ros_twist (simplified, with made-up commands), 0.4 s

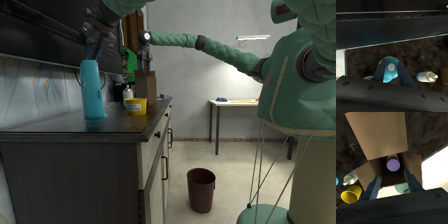R 841 -227 1173, 0 0 -100, -40 -92 0, 60. L 964 190 1191, 63 -28 -72, -41 -91 0, 28. Base. Camera 598 786 1077, 9 -98 -17, -100 -9 -2

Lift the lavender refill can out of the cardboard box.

right_twist: {linear: {x: -0.001, y: -0.005, z: -0.134}, angular: {x: 0.00, y: 0.00, z: 0.00}}
right_gripper: {position: 0.060}
left_twist: {linear: {x: 0.000, y: 0.000, z: 0.000}, angular: {x: 0.00, y: 0.00, z: 0.00}}
left_gripper: {position: 0.029}
cmd_vel: {linear: {x: 0.000, y: 0.000}, angular: {z: 0.000}}
